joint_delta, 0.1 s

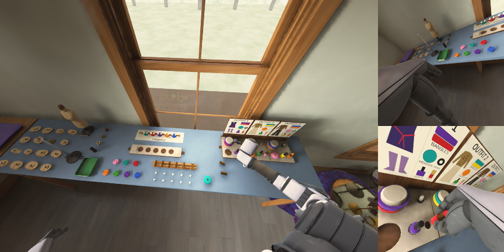R joints -21 39 94 -1 -73 96, 305 -595 94, -1 0 -100, 15 -99 0, 13, tips 14 33 124, 22 61 126, 5 60 125, -12 42 56, -28 40 51. L joints -13 43 124 28 -68 24, 430 399 239, 0 0 -100, -100 0 0, 96, tips 15 12 123, 26 -105 124, 5 -106 125, -16 -106 122, -40 -102 103. Torso joints 584. Base. Camera 219 -43 908, 47 -35 -81, -59 -81 0

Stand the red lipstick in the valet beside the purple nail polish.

R522463426467561484487t501512497i499493498m500495498r500500500l500500500 L500500500499500500500 B500500500
